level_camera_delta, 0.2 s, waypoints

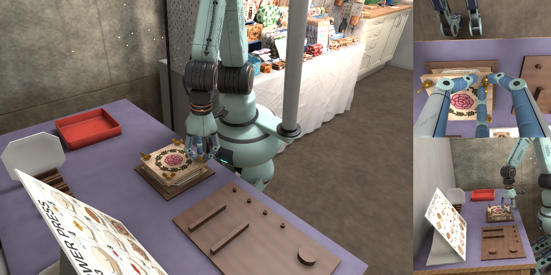R -11 494 664, 0 100 0, 17 0 -99, 20, tips 0 -18 146, 16 10 146, -16 8 146. Base. Camera 560, 1 54 84, 100 -1 0

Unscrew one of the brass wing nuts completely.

R498500498500450500499t500501500i500499500m502502500 B499500500
